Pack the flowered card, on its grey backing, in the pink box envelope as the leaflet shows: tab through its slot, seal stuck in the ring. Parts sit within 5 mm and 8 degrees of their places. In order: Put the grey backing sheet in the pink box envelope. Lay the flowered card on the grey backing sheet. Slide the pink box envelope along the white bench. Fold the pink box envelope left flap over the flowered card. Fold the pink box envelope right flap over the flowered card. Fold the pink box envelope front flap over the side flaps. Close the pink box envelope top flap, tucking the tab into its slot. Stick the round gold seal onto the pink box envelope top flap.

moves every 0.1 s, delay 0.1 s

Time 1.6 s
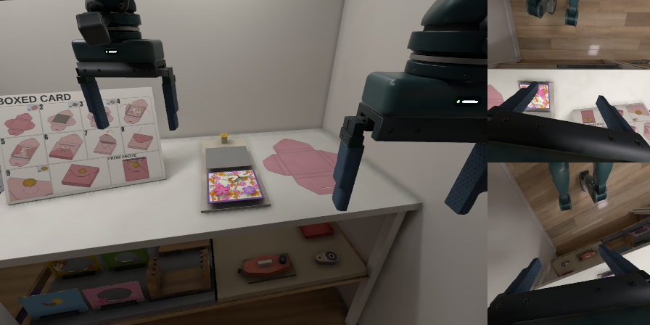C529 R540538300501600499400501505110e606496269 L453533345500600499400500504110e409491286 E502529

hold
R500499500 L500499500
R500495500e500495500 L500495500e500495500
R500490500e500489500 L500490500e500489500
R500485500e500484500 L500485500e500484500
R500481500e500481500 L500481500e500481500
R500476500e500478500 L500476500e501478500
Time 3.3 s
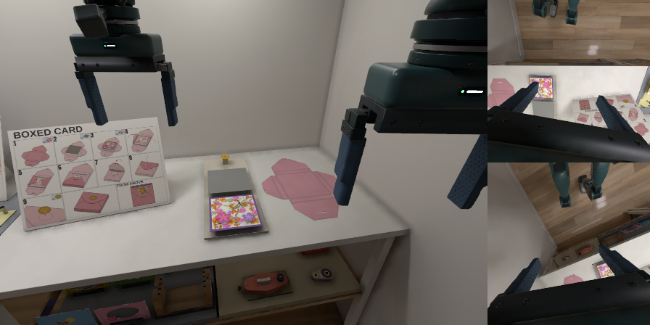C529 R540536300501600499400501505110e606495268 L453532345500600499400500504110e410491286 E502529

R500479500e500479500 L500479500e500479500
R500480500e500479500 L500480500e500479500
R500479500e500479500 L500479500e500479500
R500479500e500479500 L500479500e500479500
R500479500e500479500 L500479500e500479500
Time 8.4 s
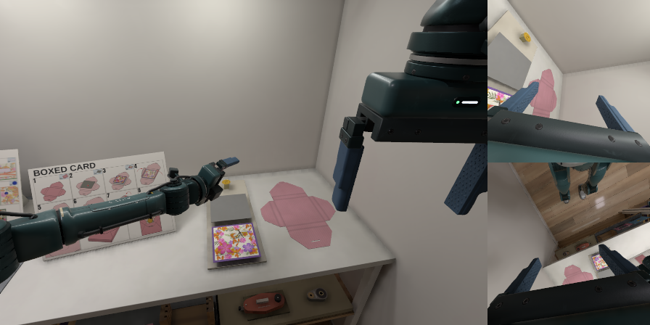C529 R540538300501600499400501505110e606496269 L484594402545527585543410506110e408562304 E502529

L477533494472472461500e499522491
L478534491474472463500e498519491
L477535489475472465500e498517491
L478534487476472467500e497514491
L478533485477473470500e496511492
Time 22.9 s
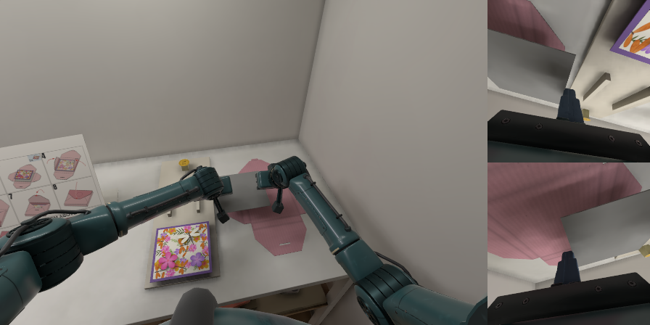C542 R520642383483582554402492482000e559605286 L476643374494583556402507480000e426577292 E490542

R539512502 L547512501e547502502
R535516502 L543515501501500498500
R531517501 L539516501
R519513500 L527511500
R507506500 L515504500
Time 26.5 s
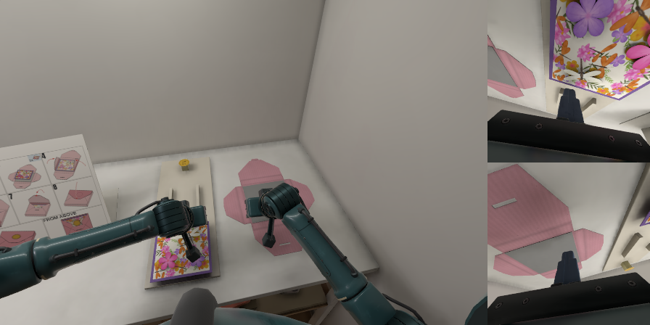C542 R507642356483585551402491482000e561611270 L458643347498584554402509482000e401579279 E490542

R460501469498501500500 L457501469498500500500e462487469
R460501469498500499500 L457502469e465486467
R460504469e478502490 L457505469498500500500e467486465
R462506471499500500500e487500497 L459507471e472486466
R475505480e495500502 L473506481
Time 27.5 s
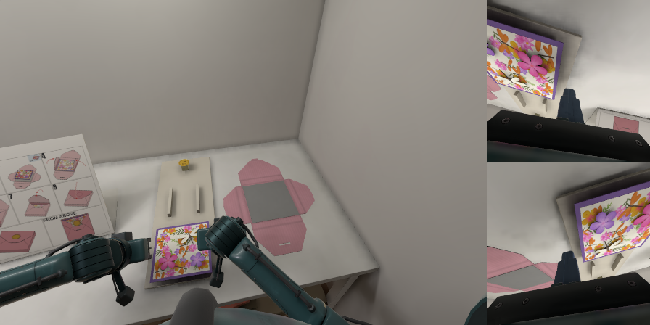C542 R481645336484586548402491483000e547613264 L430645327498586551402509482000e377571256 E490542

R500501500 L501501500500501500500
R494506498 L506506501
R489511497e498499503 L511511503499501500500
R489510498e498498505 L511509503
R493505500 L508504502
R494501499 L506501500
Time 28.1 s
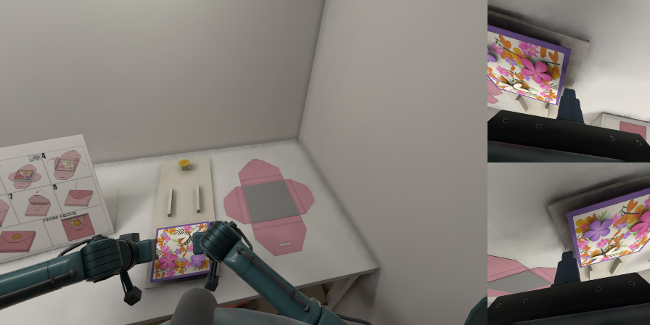C542 R478648335484586548402492483000e546613265 L433648328499586550402509483000e379573258 E490542

R494499499 L505500500
R495499499500499501500
hold
L505500500
hold
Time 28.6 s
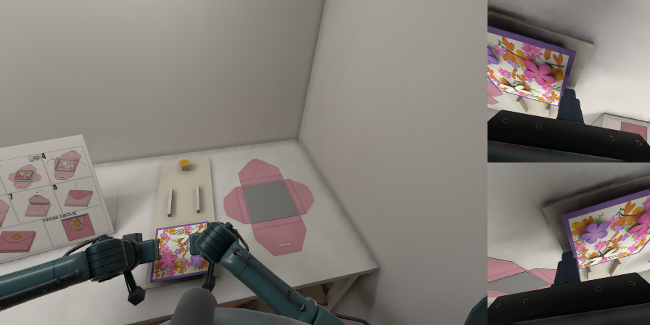C542 R477649335485586548402492483000e545613265 L434649328498586550402507483000e380574259 E490542

R497497499 L506498501
R504487504 L513487506
R513477512 L522477513
R525481522 L534480522
R534492528500498501500 L544491528e529509534
R540498532 L549497532501500498500e537511537
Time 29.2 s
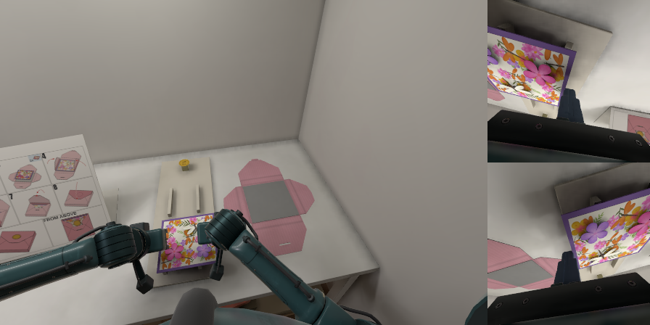C542 R483642340485586548402492483000e548612268 L441643333497587550402507482000e384574264 E490542

R540499533 L550498533e541510536
R540499533 L549498532e543508533
R540499533500498501500 L550498533e546506531
R540498533 L550497533500500499500e549503528
R540499533 L550497533e551501526
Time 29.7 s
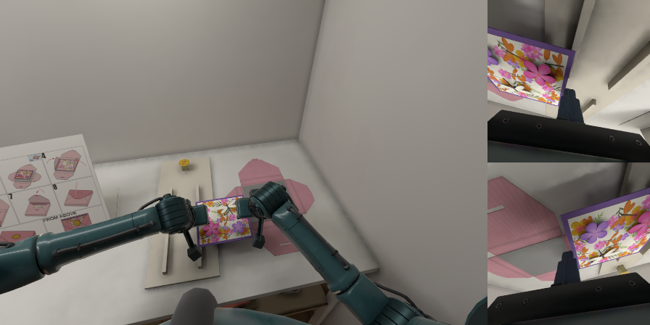C542 R506642357484586548402493482000e562609275 L463643349497586550402508481000e404579282 E490542

R539499532500499502500 L549498531e552499522
R539501532 L549500531501500498500e555498519
R536506530 L547504530
R534512528500499501500 L544510528
R528514524 L539513525
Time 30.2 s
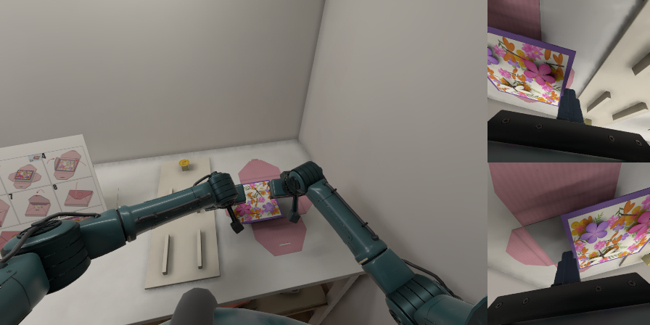C542 R528643374484586548402492481000e572604282 L485644366496587550402507479000e432578293 E490542

R524514521 L535513521
R516511514 L527509514
R506506507 L517504506
L509500502
L506499501
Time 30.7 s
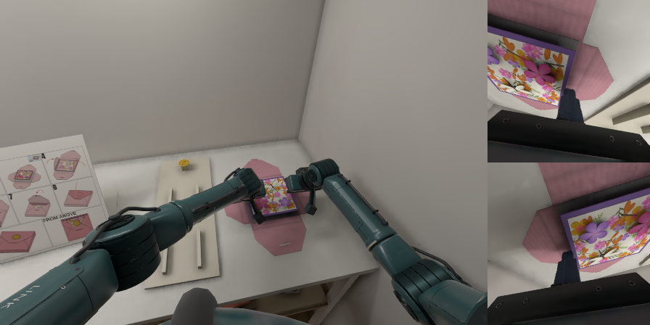C542 R540650384484586548402492481000e574601287 L498650375496587550402507480000e456576293 E490542

hold
hold
R495504498 L506503501501502499500
R495508498500501501500 L505507501501503499500
R495509498 L505508501
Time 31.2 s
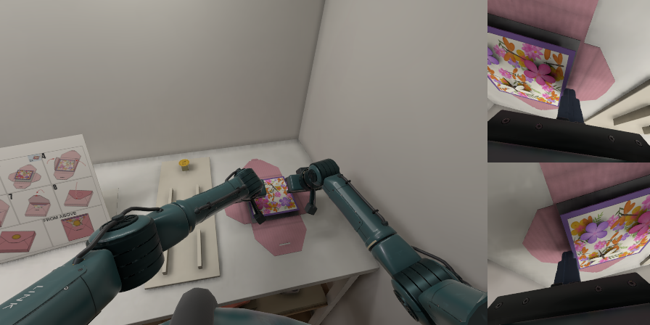C542 R541650384484586548402492481000e574601287 L498651376496587550402507480000e458576292 E490542

R495506499 L505505500
R498503499 L503502500
R500501500 L500499499
R503499500 L498498499
R504498501 L496498499
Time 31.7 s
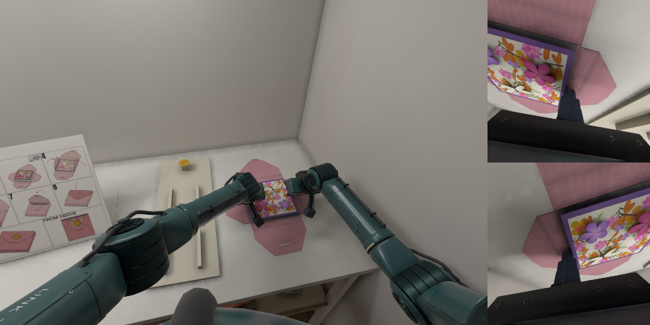C542 R541653384484586548402492482000e574601286 L498653375498586550402508482000e459577292 E490542

R504499501 L496499500
hold
R501500500 L499500500
hold
hold
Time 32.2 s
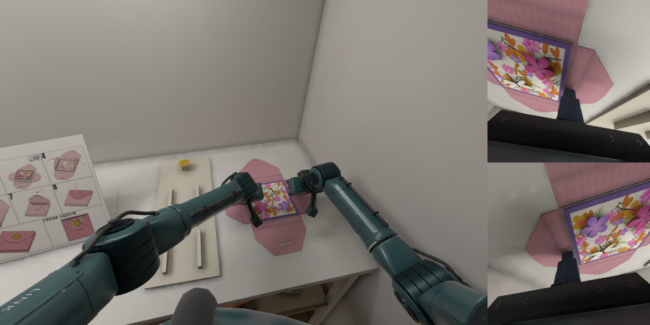C542 R542653384484586548402492482000e574601286 L497653375498586551402509482000e455578292 E490542

hold
hold
Re496502499
hold
Re494503498
hold
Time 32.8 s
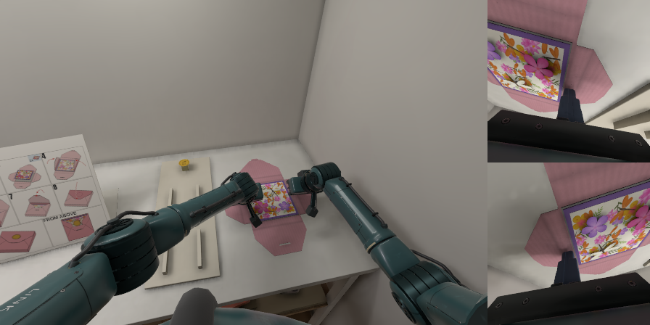C542 R542652384483586548402491482000e574602286 L497653375498586551402509482000e455578292 E490542

hold
hold
hold
Re494503499
hold
Re494503498
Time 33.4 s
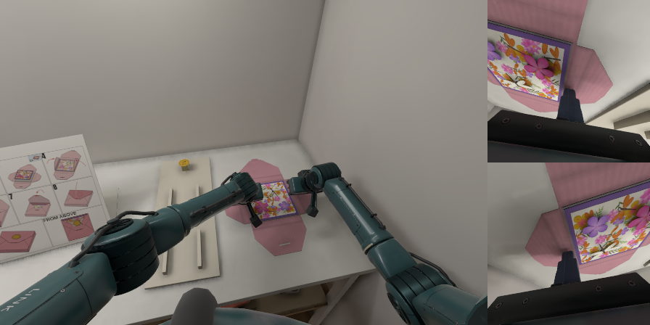C542 R542652384483586548402491482000e572602286 L497653375498586551402509482000e455578292 E490542

R501499500500500500500
hold
hold
R500501500
R502503499 L499503499500499500500
R505505499501499500500 L497505497501499500500
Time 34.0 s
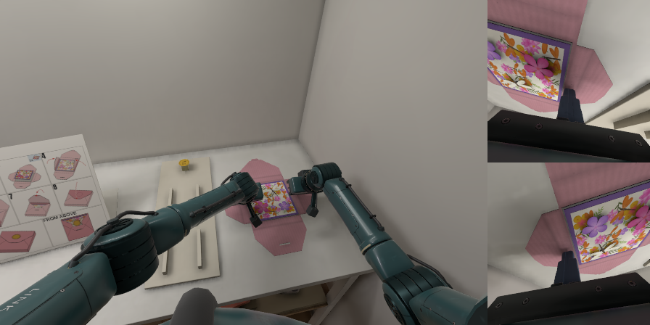C542 R542652384483586548402491482000e570603285 L497653375498586551402509482000e455578292 E490542

R507506498 L496507495501499500500
R507506498501499500500 L496507495501498500500
R506505495 L498505494500499500500
R505506491 L498505490
R504506484498501499500 L498506484498500500500e483504499
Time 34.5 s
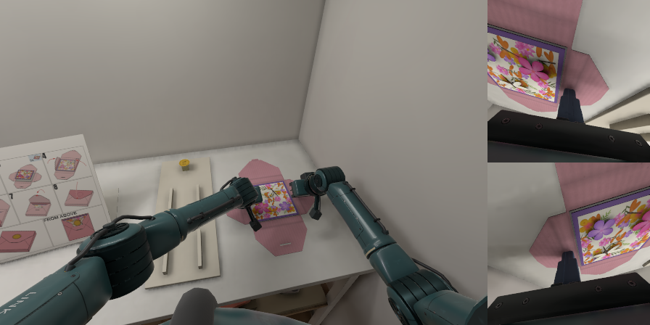C542 R544654383482585549402491480000e572604284 L496654374498585553402510481000e453580292 E490542

R503506477496501499500 L498506478496500500500e480505499
R503506470495501499500 L499506472495501500500
R502506466495501499500 L500506469495501500500
R502506464495501499500 L501506466495501500500
R502506464 L501506466495501499500
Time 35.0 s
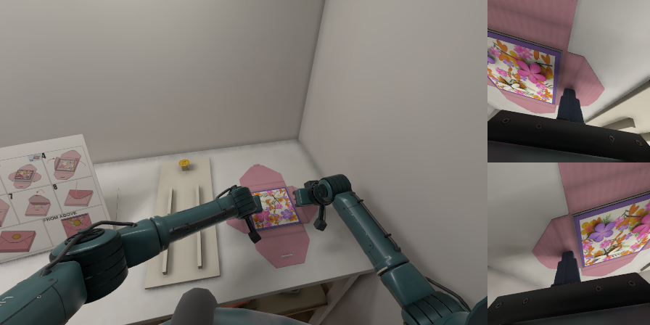C542 R546654372483587547402491481000e576607275 L495654363499587550402509482000e442582291 E490542

R501506463496500500500 L501506466495501499500
R501506463495501499500 L500507466495501500500e484506493
R501506464494501499500 L501507465495501500500e486505494
R501506464495501500500 L501507465495502500500
R501506463495501500500 L501507465495502499500
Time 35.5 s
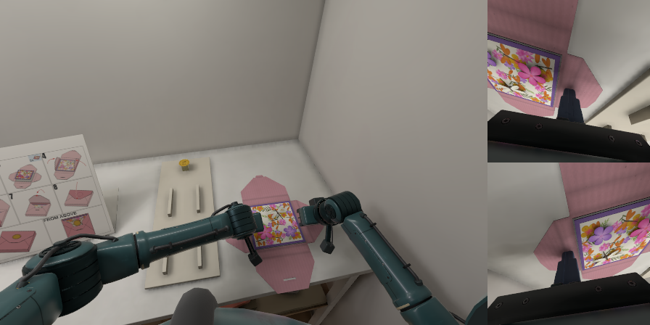C542 R546654355485589543402492483000e581609262 L496654347500589546402509483000e433586288 E490542

R501507463495500499500 L501507465495501499500
R501507464495500499500 L501507465495501500500
R501506466495501500500 L500507468495501500500
R501506477 L500507478496501500500
R500506488497500500500 L500507488
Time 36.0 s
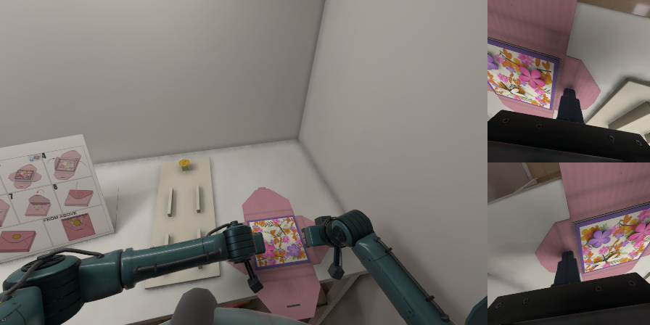C542 R547654338486591538402492485000e585609249 L497654331503591541402509485000e427589283 E490542

R500506495
R500506496
hold
hold
R495494506498500499500 L499507497
R488483516497500498500 L499507498
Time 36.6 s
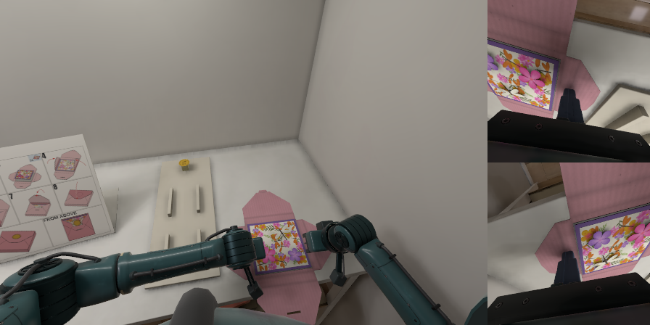C542 R547654336486592537401491485000e586609247 L497654329503592540402509485000e426590283 E490542

R480483529497500497500 L499507499
R474494535495501496500
R471500539494501496500
R471501539494501496500
R473506534494500496500
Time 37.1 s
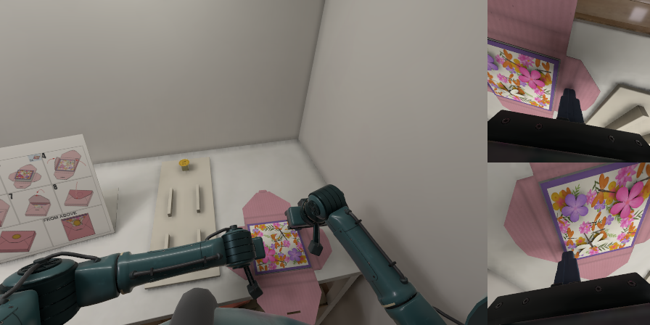C542 R537649350492595530401496486000e574610267 L496654329503592539402509485000e426590283 E490542

R476512528495500497500
R485513517
R494511506
R500507500500500500500
hold
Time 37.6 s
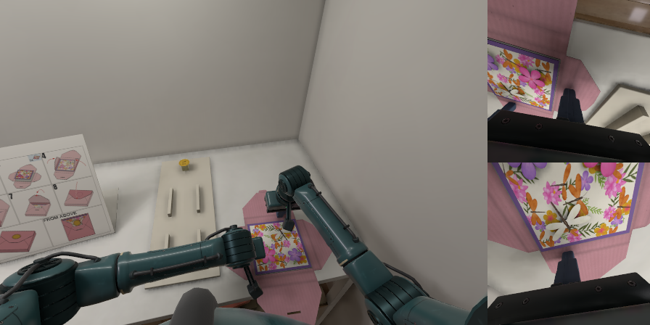C542 R527654361497597524401500487000e563606282 L497654329503592539402509485000e426590283 E490542

hold
R500502498
R499502496
R499502494
R499502494
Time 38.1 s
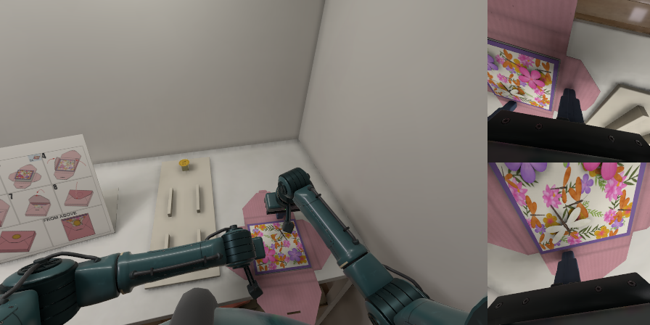C542 R527654361497597524401500487000e563607281 L496654329503592539402509485000e426590283 E490542

R499502494
R498502494
R498502495
hold
R500502498
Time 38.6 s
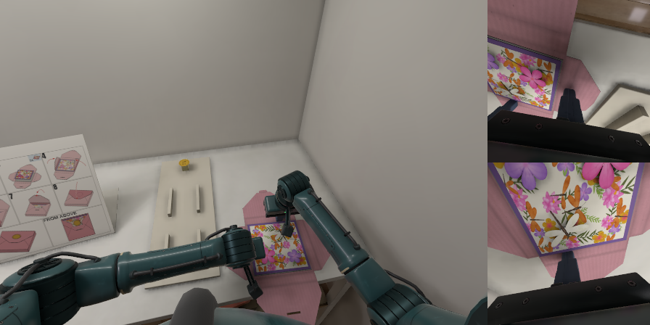C542 R526654358497597525401500487000e563608279 L497654329503592539402509485000e426590283 E490542

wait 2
R496500501499499500500
R491499503499498500500
R483499503
R481500500
R485501498
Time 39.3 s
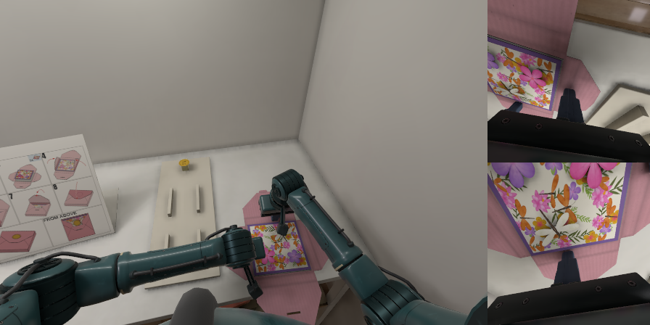C542 R521654359496597524401500485000e561607281 L496654329503592539402509485000e426590283 E490542

R494501497
R499501497
R500501496
hold
hold
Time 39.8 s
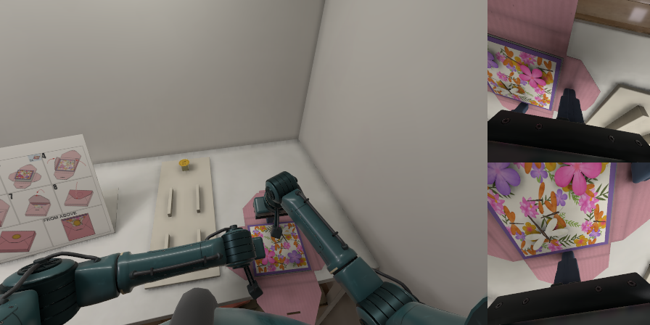C542 R519654357496597524401500485000e559608280 L496654329503592539402509485000e426590283 E490542

hold
R500490500500499501500 L497498497497495499500e499498502
R500481499499499502500 L496490494495490499500
R501482498497498504500 L495490493494486498500
R501490497496497506500 L495496492493485498500
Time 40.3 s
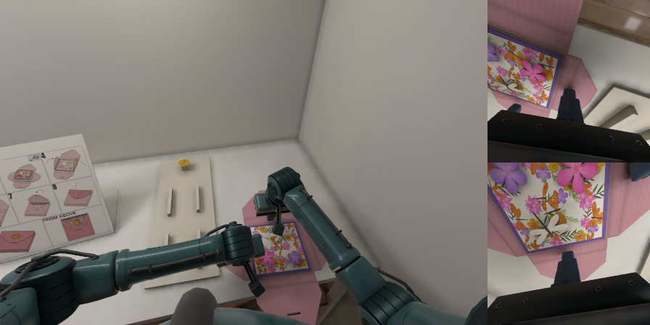C542 R519649356494597523401497484000e560608280 L495651327501594535403510476000e426589283 E490542

R502497497495496508500 L494502491492484498500
R502500497495496508500 L494502491492484498500
R502500496495496508500 L494502490492483498500
R502500496495496508500 L494501491493483498500
R502501496495496508500 L495502491493484498500
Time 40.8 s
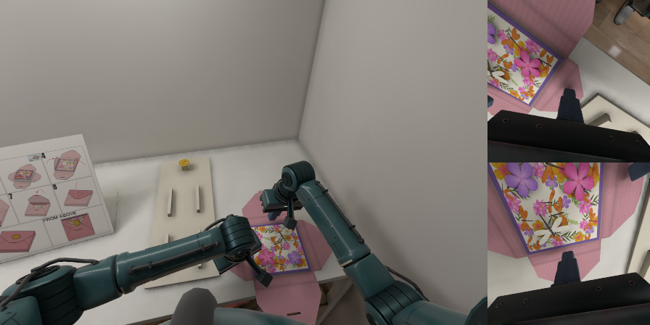C542 R520647354479597513404482478000e562607280 L492652322496598521415508447000e427592281 E490542

R502501497495496508500 L494502491493484498500e500503496
R502501497495495508500 L494502491492483498500e500502496
R502500497495496508500 L494502491492483498500e500504495
R502500496495496507500 L495502490492484498500e500505494
R502500496495496507500 L495501490493484498500e499505494
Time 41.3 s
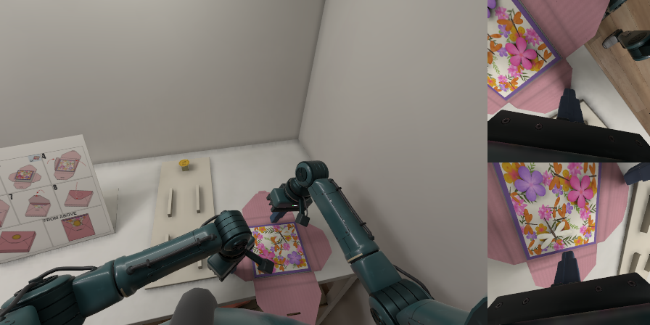C542 R521648352465594502409467474000e564607281 L489653318495600507435502424000e427594278 E490542

R502500496495496508500 L495501490493484498500
R502502496496496508500 L495502492493485498500
R501507498 L497504495495490499500
R500512499499499501500 L499506499
R500515500499500500500 L501507501
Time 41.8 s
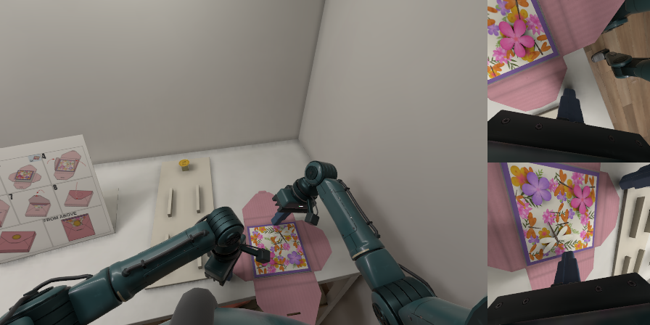C542 R521650351455589494415455471000e565606282 L487654314498600495455495411000e426597275 E490542

R500515500 L501507501
R500510500 L501505501
R500507500
hold
hold
R500507499 L502502504
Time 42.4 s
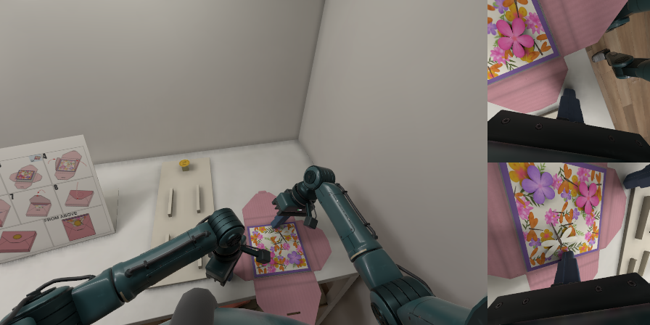C542 R522654352455589494416455471000e565606283 L487656314497600496455495411000e427597276 E490542

R501508498 L503500507
L503500508
L502501506
L501499505
L501496504
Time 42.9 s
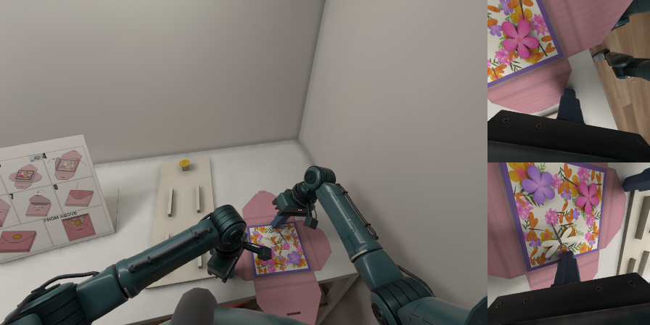C542 R522654352454589494416455471000e565606282 L488656316497600495454494411000e429597277 E490542

L500496501
L499498498
L499501498
L500503500
L502503503
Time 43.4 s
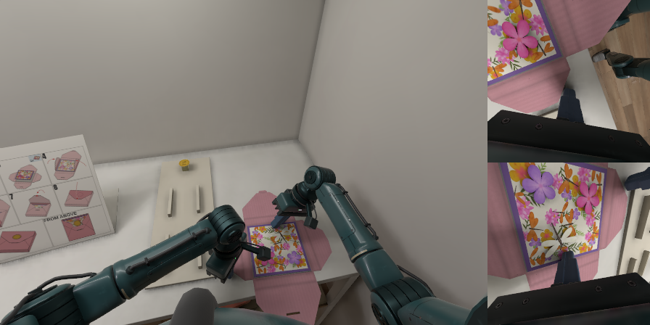C542 R522654351454589494416455471000e565606282 L488655315498600495455495411000e428597276 E490542

L503502505
L502499505500501500500
L502495504501503499500
L502492504502507498500
L503490504503511498500
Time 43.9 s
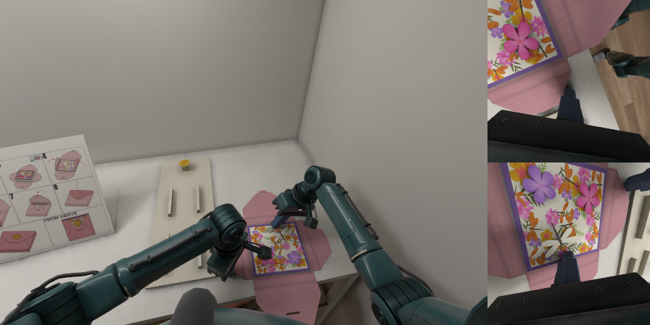C542 R522654352454589495416455471000e565606282 L488655316498600495452495413000e429596277 E490542

L504489503504514498500
L505489503503516497500
L506488502502515498500
L508486502501511499500e499492509
L511485502
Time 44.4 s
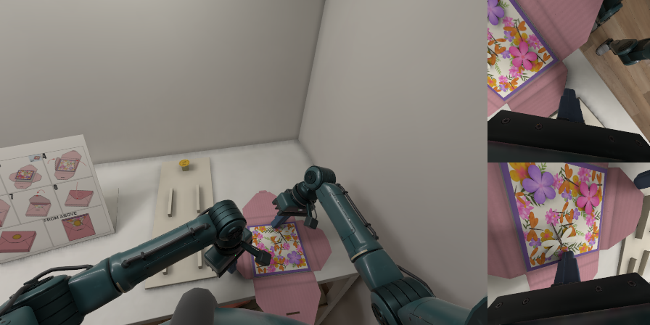C542 R522654352454589495416455471000e565606282 L490649317500600500432500427000e426594278 E490542

L513485503501501499500
L515488503503503496500
L516493504505507493520
L515496505507511491500
L514498506507513490500
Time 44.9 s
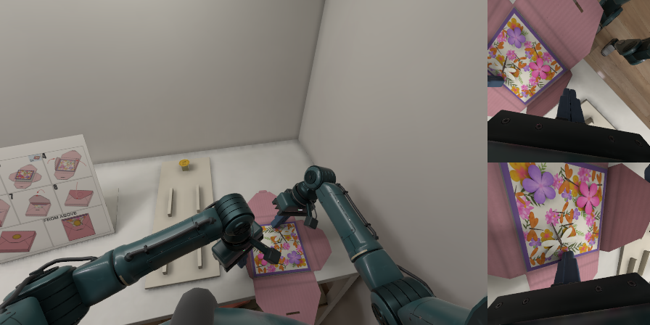C542 R522653352454589495416455471000e565606282 L497643318507600504426508434004e428592281 E490542

L511500507507514491500
L512499507507515491500
L515500507507515491500
L519501508508514491500
L522502510508513491500
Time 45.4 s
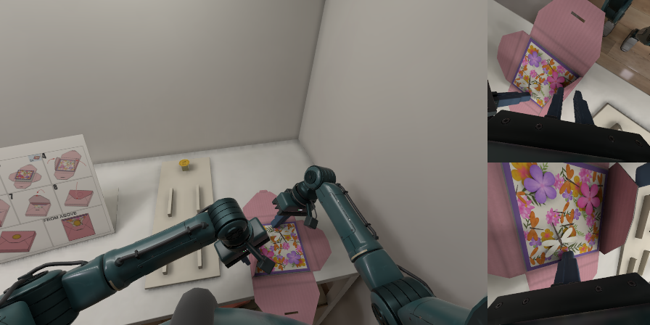C542 R522653352454589495416455471000e565606282 L504642321525596513414529457020e425593279 E490542

L525503510508513491500
L524508509507511492500
L521513507506508494500e508502500
L515518505503504496500
L510518504
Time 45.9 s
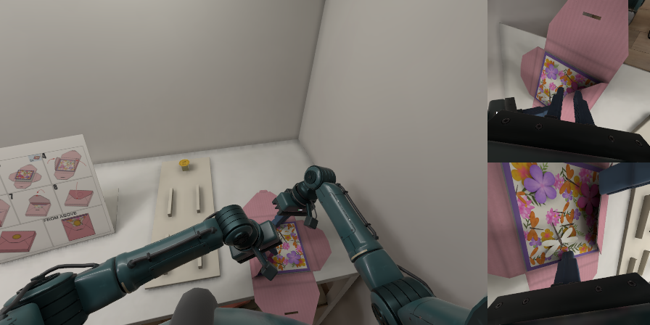C542 R522653352454589495416455471000e565606282 L516646325541590518413544478020e428594279 E490542

L504507501
L498493499
L488486498
L481485498
L480490499
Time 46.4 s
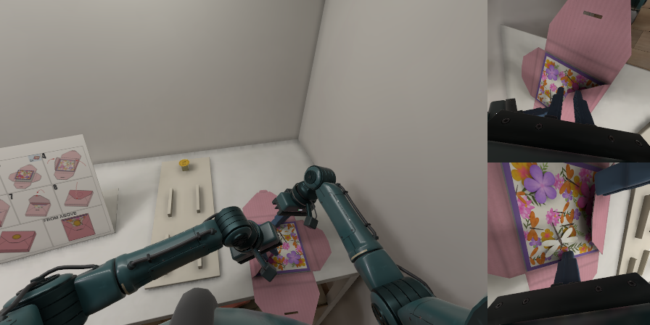C542 R522653352454589495416455471000e565606282 L514645325542589518413545479020e428594279 E490542

L482498499
L484505498
L485510498
L494511499500500501500
L504509501500500499500
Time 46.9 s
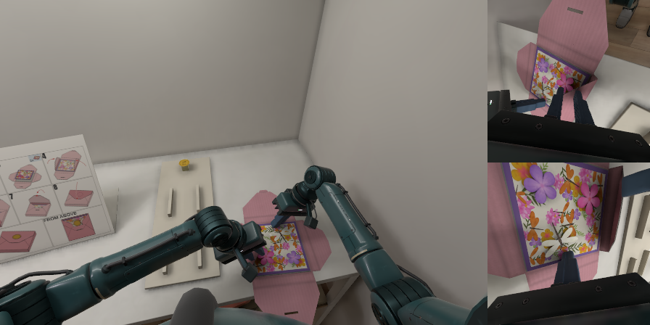C542 R522653352454589495416455471000e565606282 L506645324542589518413545479020e419594276 E490542

L509507502501500493500
L507505502502500486500
L503503502502500488500
L501502501
L501501501500500498500
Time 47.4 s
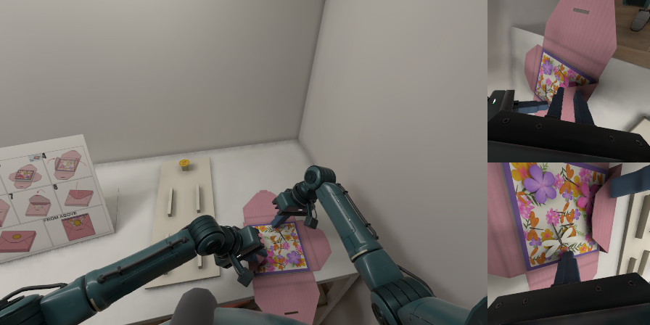C542 R522653352454589495416455471000e565606282 L509647324554581520421558480020e418597272 E490542

hold
hold
L502502501
L504502501
L503504500e502499503
